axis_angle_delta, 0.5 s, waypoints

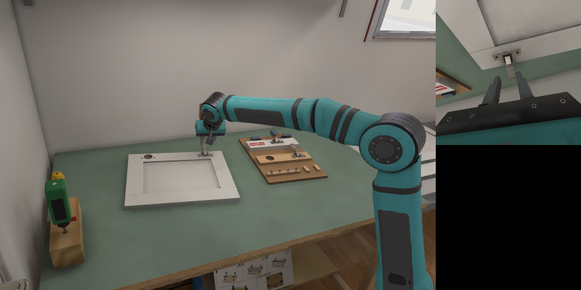R 863 255 898, 45 -12 -88, 27 96 0, 32. Base. Camera -92 748 1512, 75 -43 -50, -45 -89 8

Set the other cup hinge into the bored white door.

position: -4.5 -9.5 3.1; rotation: -0.02 0.08 1.00 1.7; gripper: 3.8
